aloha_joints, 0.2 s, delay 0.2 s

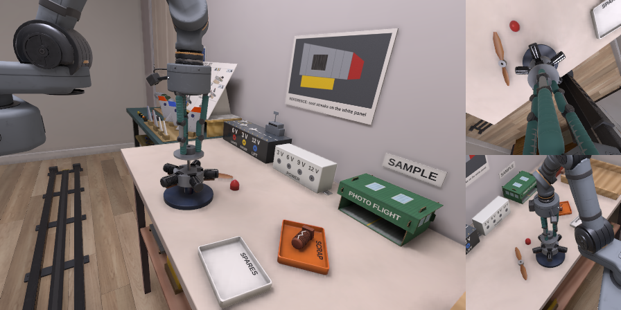R joints 23 16 15 132 -10 39 -33, 409 -229 949, 0 1 -100, -29 -96 0, 31. Torso joints 776. Base. Camera 20 -674 1155, 74 57 -36, 63 -77 6
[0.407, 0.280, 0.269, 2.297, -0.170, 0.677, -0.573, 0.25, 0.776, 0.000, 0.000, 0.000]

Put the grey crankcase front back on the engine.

[0.404, 0.285, 0.294, 2.310, -0.157, 0.630, -0.562, 0.00, 0.776, 0.000, 0.000, 0.000]
